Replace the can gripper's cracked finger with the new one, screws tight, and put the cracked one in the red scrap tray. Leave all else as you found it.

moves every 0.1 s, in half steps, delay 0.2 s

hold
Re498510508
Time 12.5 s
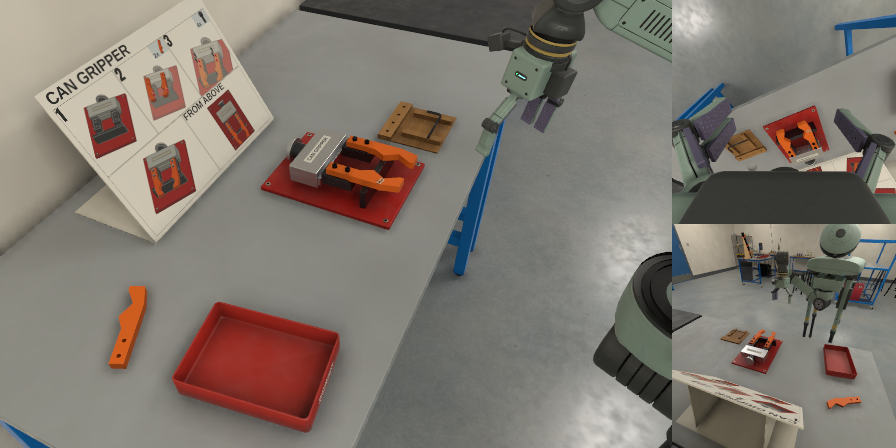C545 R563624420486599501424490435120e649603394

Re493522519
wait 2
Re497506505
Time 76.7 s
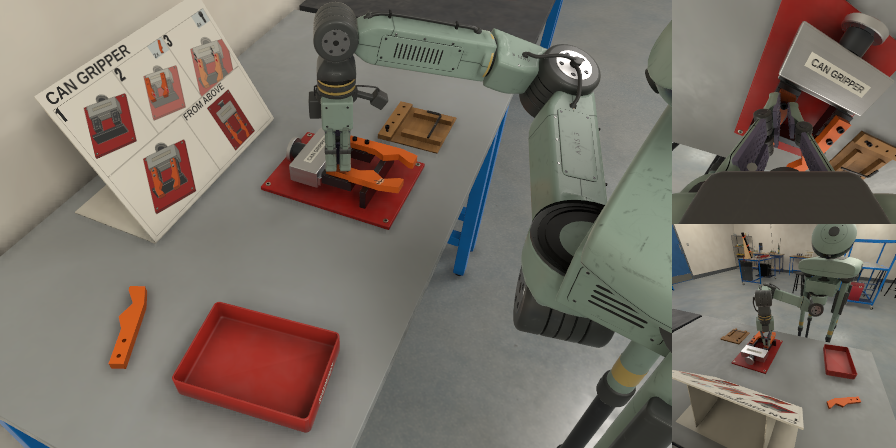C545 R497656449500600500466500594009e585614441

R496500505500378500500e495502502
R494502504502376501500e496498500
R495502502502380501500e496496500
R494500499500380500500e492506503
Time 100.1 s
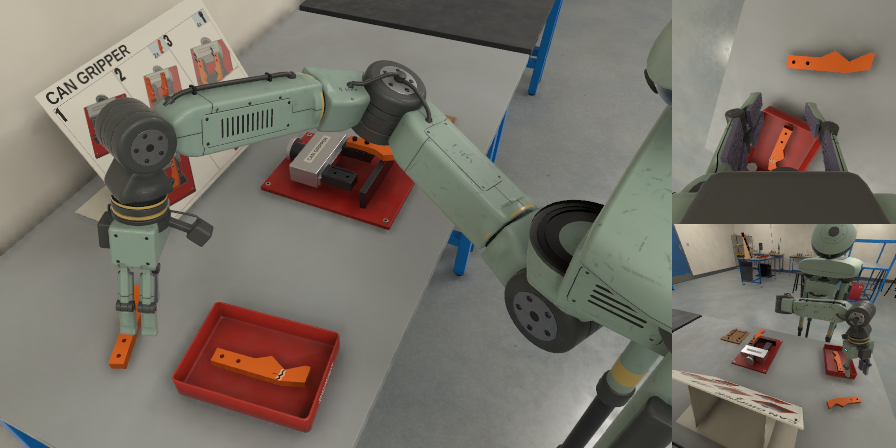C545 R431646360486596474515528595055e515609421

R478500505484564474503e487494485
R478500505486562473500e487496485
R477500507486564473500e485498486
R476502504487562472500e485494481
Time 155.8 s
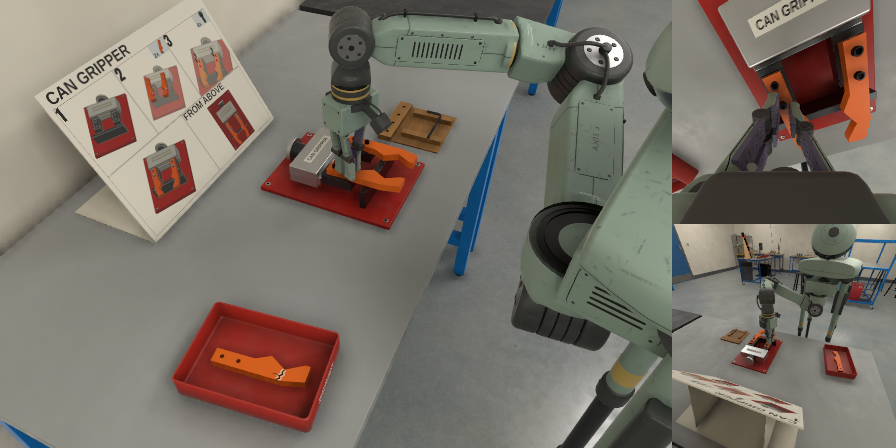C545 R503656444500600500566500576014e593609438

R501500507500380500500e497518507
R499500506500378500500e496506503
R497500505502380501500e496498500
R496502505502380501500e496498500
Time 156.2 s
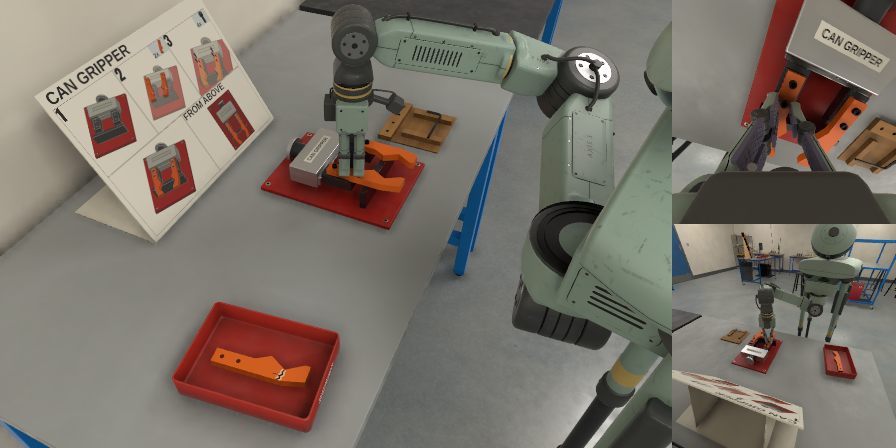C545 R504656446500600499482501598014e592614440

R496500505500380500500e494506504
R496500503500396500494e496492498
R499500502500480500500e505470489
R504500497500568500500
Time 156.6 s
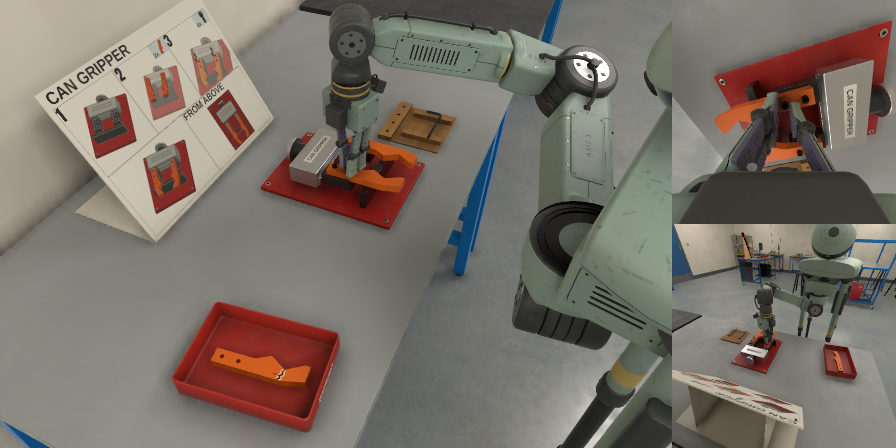C545 R503656446500600499413500549014e591614440

R507498495500612500500e511456481
R507498495501622498497e510454480
R505498494499622497500e504482491
R503498493498624499500e504498497
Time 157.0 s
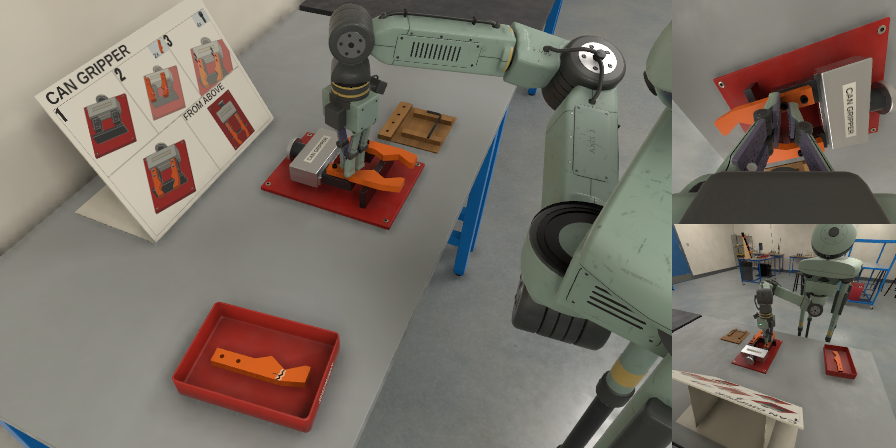C545 R503656446499600500444500583009e593606436

R502498492500626500500e502504501
R502498492500622500500e501496498
R499498493498622499500e500498500
R498498495498614499500e497498501
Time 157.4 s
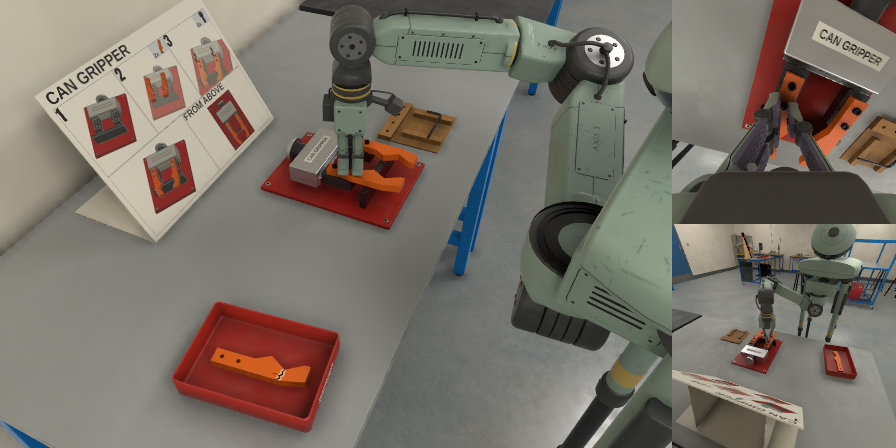C545 R503656445500600500530500595008e593605436

R500498496500576500500
hold
hold
hold
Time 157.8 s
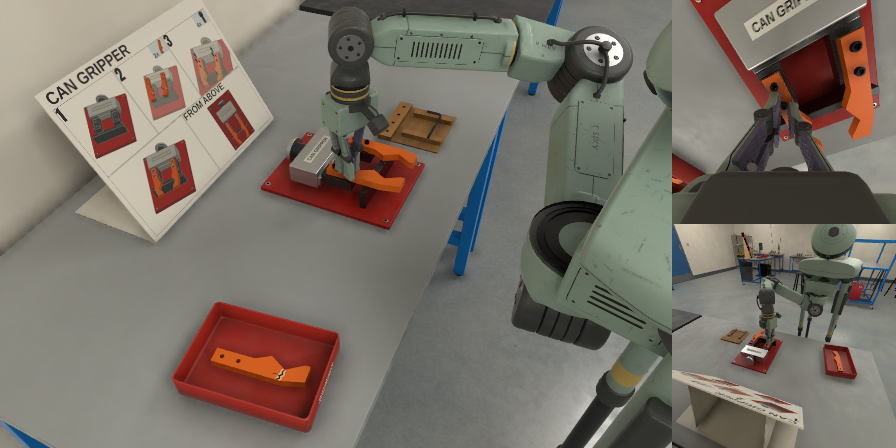C545 R503656444500600500582500557008e593605436

R504498500498452499505
R505498503500402500500
R505498504500380500500e498550519
R504500506500378500500e496538513
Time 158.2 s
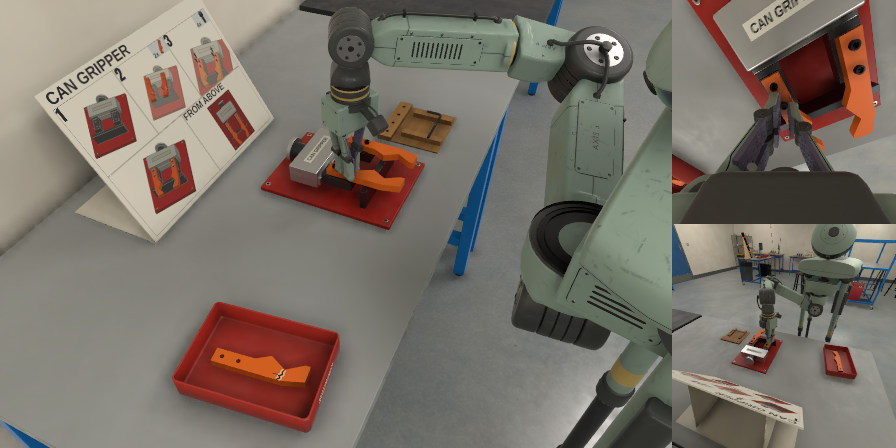C545 R503656444500600500566500575010e592610438

R501502507500376500500e497514505
R499500506500378500500e496506503
R497500505502378501500e495502502
R496500505502378501500e496498500
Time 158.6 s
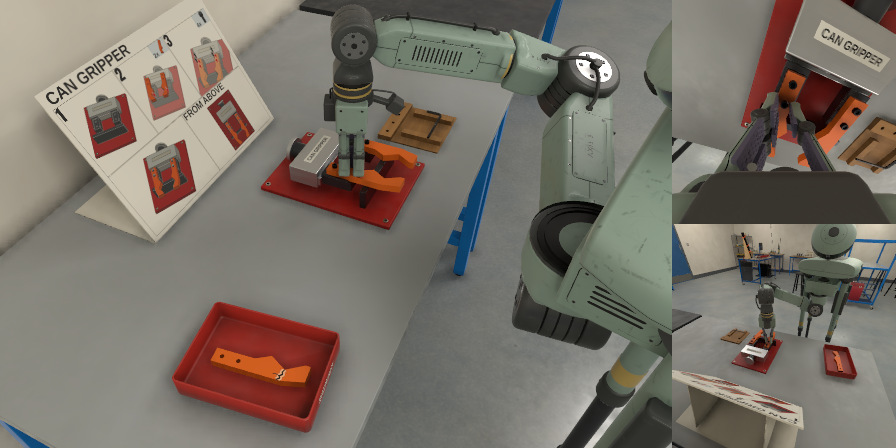C545 R504656446499600499483501599014e592614440

R496500505500378500500e492504503
R496500503500394500494e496492498
R499500502500480500500e504474491
R504500497500566500500e510462485
